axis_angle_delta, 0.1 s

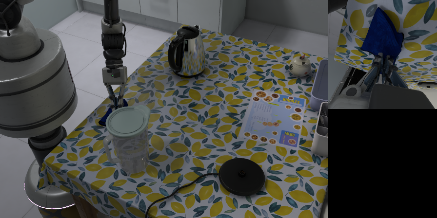R 250 -236 61, -30 -43 -85, 83 -56 0, 5. Camera -107 -1174 949, 38 63 -68, 83 -56 -6

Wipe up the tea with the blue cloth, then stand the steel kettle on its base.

position: -0.8 -0.1 -2.0; rotation: 0.00 0.00 -1.00 3.5; gripper: 0.0
